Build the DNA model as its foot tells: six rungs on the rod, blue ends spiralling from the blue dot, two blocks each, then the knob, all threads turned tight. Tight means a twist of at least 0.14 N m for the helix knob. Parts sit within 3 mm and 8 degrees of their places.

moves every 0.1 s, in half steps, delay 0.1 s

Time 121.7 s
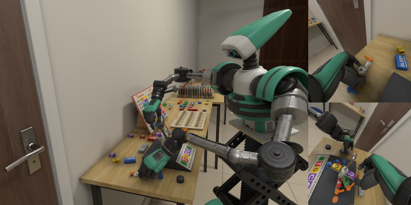C515 R499591484509599490440498420017t515525624i515569625m507544573r490540566l478541558e545540585 L487624436472590533576500564024t515480625i515426626m507457574r490460566l479461559e588584383

R477488520498540496500m500499501l501499501 L501502498i500506500
R470486525495552493500 L500502500t500495500i500506500
R468484528494556495500 Lt500496500i500506500
R465486531492558497500 Lt500496500i500506500
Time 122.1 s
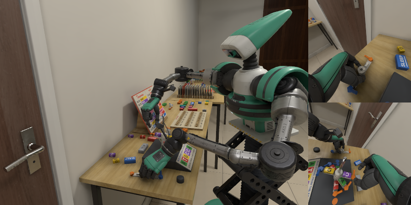C515 R494589487509599486421498439016t515525624i515569625m507543574r490540566l479539559e546539586 L487625436472590533576500565014t515474625i515432626m507457574r490460566l479461559e588584383

R467490532492560497500 Lt500500499i500502500
R468496534492560497500 Lt500495498i500506498
R468498534491558498500e498494496 L500494500t501491498i501509497m500500497r500500497l500500498
R470502535493558499500 L502474501t501487497i502511496
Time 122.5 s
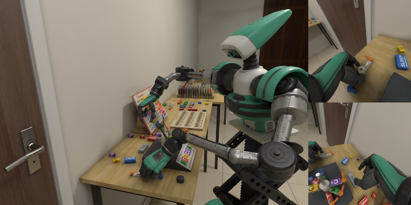C515 R486587494503597477402498479016t515525624i515569625m507543574r490540566l479539559e547539588 L487625436472590533576500564011t515473624i515435626m507457574r490460566l479461559e588584383

R472506536493560499500 L502448504t501488497m500500497r500500497l501500497
R474510536492560501500 L507422513500498500500t501488497i501511497m500500497r500500497
R474512536493560502500 L514404524500494500500i501511497m500500497r500500497l501499498e477474500
R477518536493560502500 L518392532500492500500m500500497r500500497l500499498e468472505
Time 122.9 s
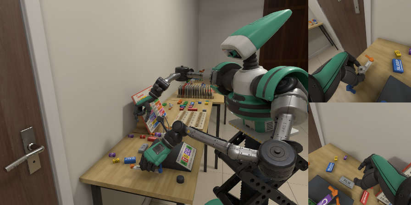C515 R479588502492596472403499523016t515525624i515569625m507543574r490540566l479539559e546539587 L487615437471590533576500565010t515471624i516436625m507457570r490460562l479461556e587582382

R480520535492558504500 L523390536501490498500e462474513
R481524534492558504500 L525392540501490498500m500500497r500499497l500500498e456474521
R482524532493560505500 L525390540500490500500e452470529
R484526533496560505500 L527392544501492498500m500500497r500499498l500499498e449466536
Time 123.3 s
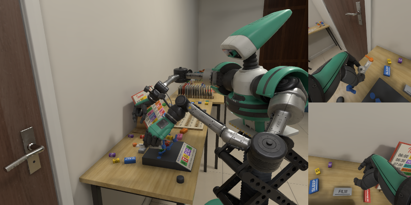C515 R474593509477594473423499563016t515525624i515569625m507543574r490540566l479539559e543541583 L492591444469590531571500570010t515471624i515436625m507456567r490460559l479460554e579576385

R485528532496558505500 L530394549501492498500e444462542
R487530530495558506500 L537404560501490498500m500499498r500499498l500499498e443454547
R485528529497560508500 L544420573500490500500e445434541
R484528530498560509500 L549450584500492500500e453416534
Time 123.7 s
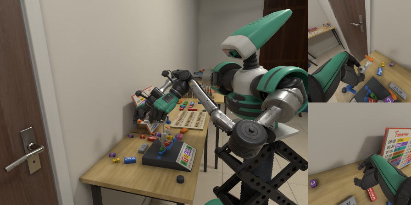C515 R470599517463591483458500591016t515525624i515569625m507543574r490540566l479539559e539544576 L499569455467590529566500575010t515471624i515436625m507456564r490458557l478459552e567567393

R487530530499558507500 L551482584501494498500e463408527
R485528529499558507500 L539504564501496498500e477434520
R485530529499560507500 L525516540e488470516
R483530528501560508500e482510445 L512514520e495492509
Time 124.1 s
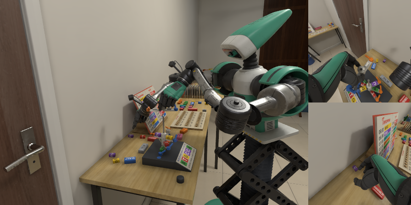C515 R466605524454589501502500600016t515525624i515569625m507543574r490540566l479539559e534549566 L508563470465590527562501579010t515471624i515436625m507455563r490458556l478459551e559550400

R482528526501558508500e484506439
R483522525502554507500e489516440
R487522523503546505500
R493514515502528504500
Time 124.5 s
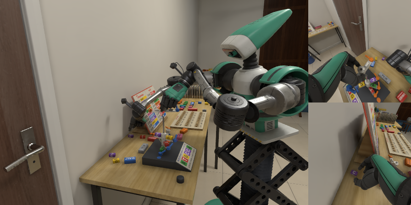C515 R462611531454586523544500590016t515525624i515569625m507543574r490540566l479539559e531552553 L510565473466590527562500579010t515471624i515436625m507455563r490458556l478459551e558549401

hold
hold
R500500500
hold
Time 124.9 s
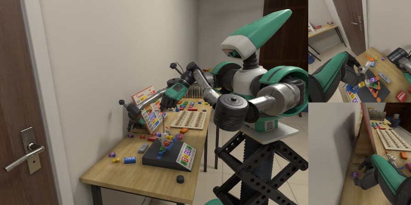C515 R461613533455585529555500584016t515525624i515569625m507543574r490540566l479539559e531554549 L510565473466590527562500578010t515471624i515436625m507455563r490458556l478459551e558549401

R500500500
L500500500
L499502504502496501500
L500502510502494501500e495488509
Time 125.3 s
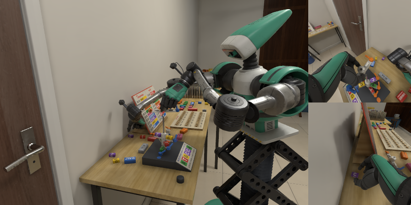C515 R461613533455585529555500584016t515525624i515569625m507543574r490540566l479539559e531554549 L510565473466590527562500578010t515471624i515436625m507455563r490458556l478459551e558549401

L499502512502494501500e494482511
L499502512502494501500e494484511
L499504512500494500500e493486512
L499506507500496500500e497486508
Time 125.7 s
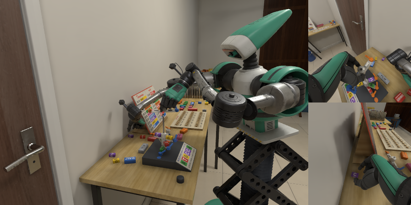C515 R461613533455585529555500584016t515525624i515569625m507543574r490540566l479539559e531554549 L509566475464589526558500581010t515471624i515436625m507455563r490458556l478459551e557547403

L500508503e500488500
L502508501e501488496
L503508500e501490496
L500508500e502488497
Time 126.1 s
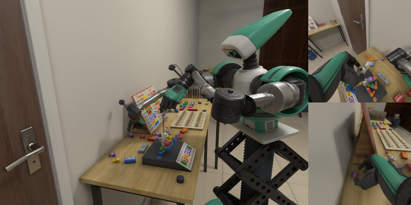C515 R461613533455585529555500584016t515525624i515569625m507543574r490540566l479539559e531554549 L509568476463589525557500583010t515471624i515436625m507455563r490458556l478459551e557544403

L500508500e502486497
L502508501e501488498
L502510501e501490496
L500508500e501486498
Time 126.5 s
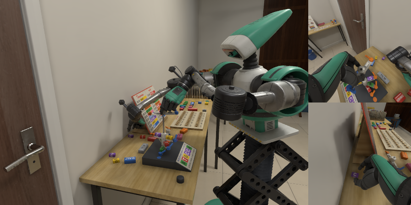C515 R461613533455585529555500584016t515525624i515569625m507543574r490540566l479539559e531554549 L509570476463589525556500583010t515471624i515436625m507455563r490458556l478459551e557542403

L500508500e501488498
L502508501e501488498
L502508501e501488498
L502508501e501492498
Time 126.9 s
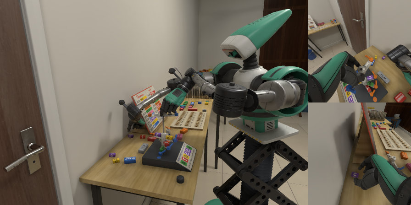C515 R461613533455585529555500584016t515525624i515569625m507543574r490540566l479539559e531554549 L509572476463589525556500583010t515471624i515436625m507455563r490458556l478459551e557539402

L500508500
L500510500
L500510500
hold
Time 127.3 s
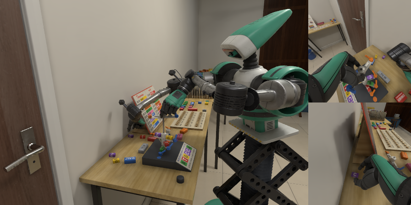C515 R461613533455585529555500584016t515525624i515569625m507543574r490540566l479539559e531554549 L509574476463589525556500583010t515471624i515436625m507455563r490458556l478459551e557538402

hold
L503518500
L503540500
L501554498500500503500
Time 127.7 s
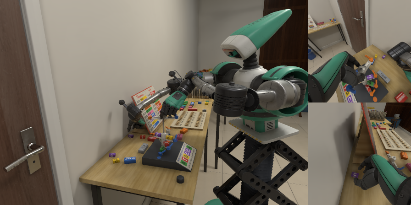C515 R461613533455585529555500584016t515525624i515569625m507543574r490540566l479539559e531554549 L509577476463589525556500583010t515471624i515436625m507455563r490458556l478459551e557539402

L500558497e501522496
L501556498e501520498
L501548498e501520498
L501536498e501516498
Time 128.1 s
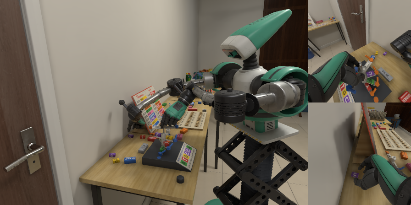C515 R461613533455585529555500584016t515525624i515569625m507543574r490540566l479539559e531554549 L509589476462589525556500583010t515471624i515436625m507455563r490458556l478459551e557545401

L502526497e501512498
L501512498
L501504498
hold
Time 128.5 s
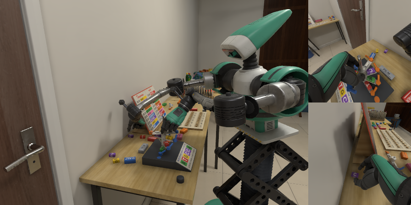C515 R461613533455585529555500584016t515525624i515569625m507543574r490540566l479539559e531554549 L509595475462589526556500583010t515471624i515437625m507455563r490458556l478459551e558547401

hold
R497516513500496500500 Lt501491498i501508498r499499500
R493532525500494500500 L501500498t500497499i500503499r500499500
R493544528501494498500 Lt500501500i500499500r500501500
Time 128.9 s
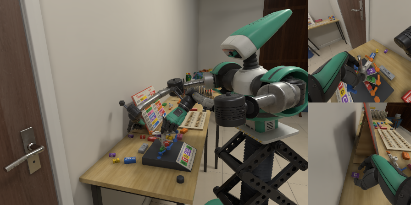C515 R460615535455585528553500585016t515525624i515569625m507543574r490540566l479539559e531554550 L509595475462589526556500583010t516472624i515437625m507455563r490458556l478459551e558547401

R497548520501494498500 Li500499500r500501500
R498542509 Lt500502500i500498500
R500530503 L501494498t500502500i500498500
R500516500 L511476493t500506500i500494500m500500502r500500501l500501501
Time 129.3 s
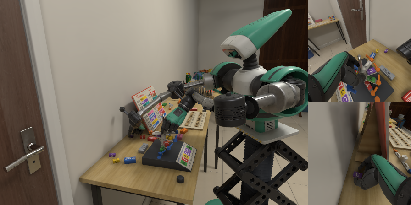C515 R459625538455585527550499586016t515525624i515569625m507543574r490540566l479539559e532558550 L509595475462589525556500583014t516474624i515434625m507455563r490458556l478459551e558547401

L518456486t500507500i500492500m500501506r500502503
L522446484t499505500m500502507r500501506l501502505
Rt500504500i500496500m500500499r500500499 L522448484m499501507r500501504l501501504e508474483
Rt500508499i501492499m500500497r500500497l500500497 L513468490m499500505r500500503
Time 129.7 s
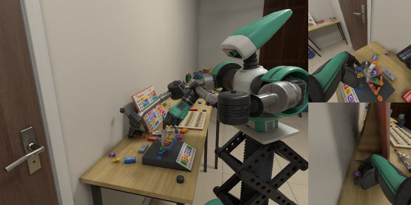C515 R459626538454585527550500586016t515525624i515569625m507543574r490540566l479539559e532559550 L513585472462589526556500583023t515480624i515427625m507457570r490460560l479460554e559545398

Rt500510498i501490498 L504488498r500499504l500499503
Rt500506499i501494499m500500497r500500497l501500497 Lm500499502l500500503
Rt499500500i500501500m500500497r500500497l501501498 Lr500500502
Rt499497501i500503501m500500497l500501498 L498500496500502500500r500500502
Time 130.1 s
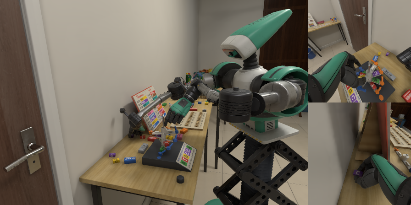C515 R459626538454585527550500586006t516532623i516562624m507543570r490540563l479540556e532559550 L515583472462589525556500583024t515481624i515426625m506457574r490459565l479460558e560542397

Rt499502500i500498500m500501498r500501498 L496500476498510499500r500501501l500500501
R500498500t500507498i501493498m500501498r500501498l500500499 L491498453495522496500
Rt500508498i501491498m500500497r500501497l500501498 L488498427492536494500
Rt500506499i500494499m500500497 L486498408491546493500e589490397
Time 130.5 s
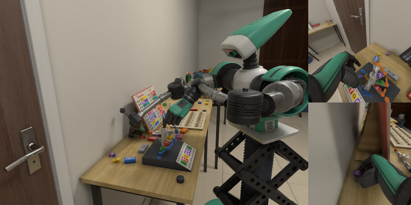C515 R459626538455585527550500586005t516532623i516562624m507544567r490541560l478540554e532559550 L513583465467590528566501575024t515481624i515426625m506456574r490460566l478460559e564542390

R500498500t500502500i500498500r500501498l500501498 L486498398489550491500e605490399
Rt500501500i500499500l501500500 L485498396488550493500e605498418
Rm500500501r500501500 L483498398487550494500e602498435
R501498498t500503499i500497499r500500501 L486500398484552495500
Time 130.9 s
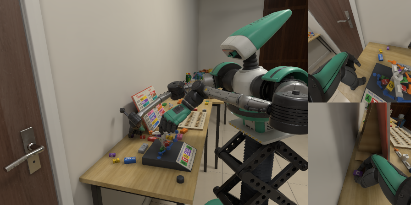C515 R459626538455585527550500586006t516532624i516562625m507544565r490542558l479541552e532559550 L511583443484594530589500546024t515481624i515426625m506456574r490460566l478460559e585540370

R501484488m500500502l500499501 L486498398485552496500
R504468478 L485500399485552496500
R515450471499494502500t500503500 L487500403486550499500
R531442471500486500500 L489502410486546499500
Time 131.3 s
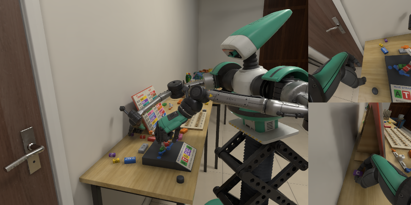C515 R460621535454585527550500587006t516532623i516562625m507544567r490542559l478540553e532558549 L508583421498597524600500509024t515481624i515426625m506456574r490460566l478460559e602541362

R551438474500474500500e506448561 L493500428489536501500
R567436476500464500500t500505499i501495499e510426569 L494498449492526501500
R574440480500460500500t500506498i501494498m500500499r500501499l500501499e515416562 L497500475494516501500
R569448483500462500500t500507498i501493498m500501498r500501498e519420548 L501500493
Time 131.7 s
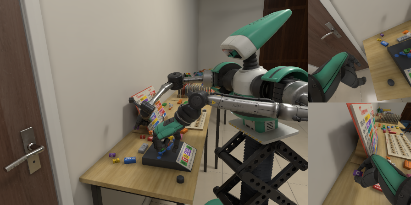C515 R472607529449584516530500595005t516532624i516562625m507544567r490542559l478540554e533547561 L507583407503598518599500485024t515481624i515426625m506456574r490460566l478460559e607541360

R555462488501470498500t501508498i501492498m500500497l500501498e517446534
R537474491500480497500t501509497i501491497m500501498r499501498e513470523
R521488496500490497500m500500498
Rt501508498i501492498
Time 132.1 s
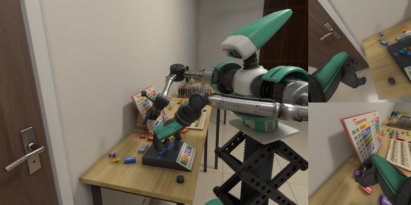C515 R482600526447585505510500599005t516533624i516561625m507545564r490543557l478542552e536534570 L507583407503598517599500484024t515481624i515426625m506456574r490460566l478460559e607541360

Rt500504499i500496499
Rt500503500i500497500m499500502r500499501l501500501
R500498500r500499502l501499502
Rt500504499m500500503 B500503495
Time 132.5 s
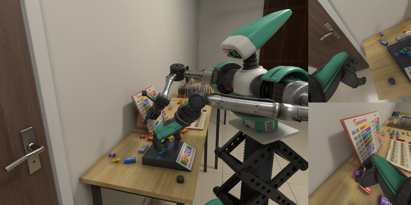C515 R483600526447585505510500600006t516532624i515562625m506544564r490542557l478542552e536534570 L507583407503598517599500484024t515481624i515426625m506456574r490460566l478460559e607541360

Rt500505499i501495499r500500502 B500509487
B500516477
B500522469
B500528460
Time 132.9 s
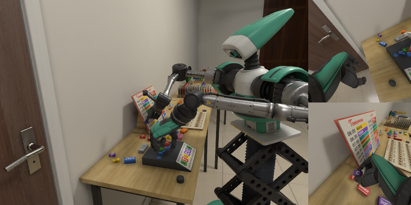C515 R486600529448585508515500599005t515533624i516562625m507544566r490542559l478541553e540534570 L504583408504599517598500479024t515481624i515426625m506456574r490460566l478460559e603541358

B501534452
B501538444
B502542438
B502546433
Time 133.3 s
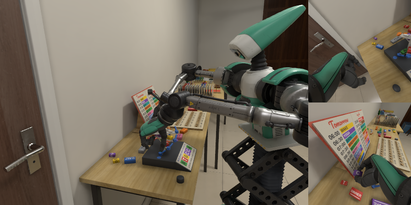C515 R496600535449585516530500595005t515533624i516562625m507544566r490542559l478541553e555534568 L495583413506598516593500464024t515481624i515426625m506456574r490460566l478460559e587541348

B502550428
B502553424
B503554421
B503555420
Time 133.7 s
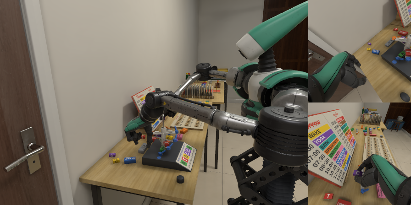C515 R512600541454585527550500586005t515533624i516562625m507544566r490542559l478541553e576534560 L484583422510598514583500444024t515481624i515426625m506456574r490460566l478460559e560541339

B503555419
B503555420
B503554422
B503552425
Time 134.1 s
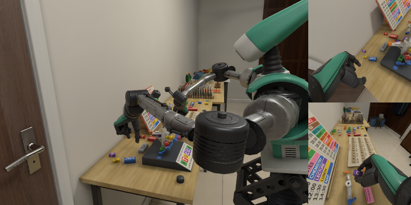C515 R530600543462585537570500572005t515533624i516562625m507544566r490542559l478541553e597534546 L474583435513598512567500426024t515481624i515426625m506456574r490460566l478460559e528541336

B502549429
B502545434
B502541440
B501536447
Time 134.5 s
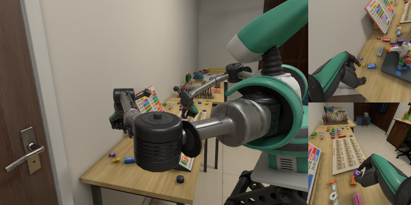C515 R546600541471585544583500555005t515533624i516562625m507544566r490542559l478541553e613534530 L468583448515598509550500413024t515481624i515426625m506456574r490460566l478460559e499541340

B500531454
B500526462
B500520471
B500514481
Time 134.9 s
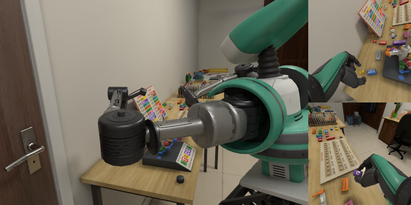C515 R556600539477585548590500544005t515533624i516562625m507544566r490542559l478541553e621534518 L466583456516598507538500407024t515481624i515426625m506456574r490460566l478460559e481541346

B500507490
hold
hold
hold
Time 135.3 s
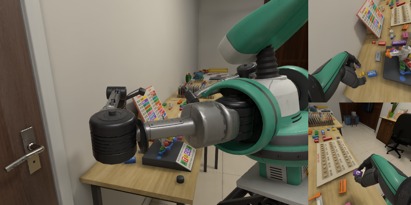C515 R558600538478585548591500541005t515533624i516562625m507544566r490542559l478541553e623534514 L466583458516598506535500406024t515481624i515426625m506456574r490460566l478460559e476541348

hold
hold
hold
hold
